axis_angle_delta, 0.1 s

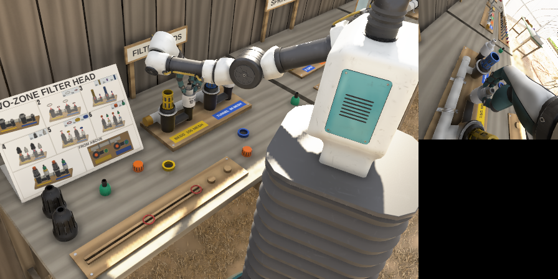R 549 -289 151, -1 0 -100, -58 -81 0, 23, tips 11 27 124, 24 64 125, 6 67 126, -10 43 56, -22 42 51. Base. Camera -16 839 987, 29 -70 -65, -90 -43 6

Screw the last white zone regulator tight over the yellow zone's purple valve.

position: 0.0 0.1 0.0; rotation: 0.00 0.00 1.00 15.0; gripper: 3.3; thumb: 0.0 -0.7 0.0; index: 0.0 0.7 0.0; middle: 0.0 0.7 0.0; ring: 0.0 -0.1 0.2; little: 0.0 -0.1 0.1
base: 0.0 0.0 0.0
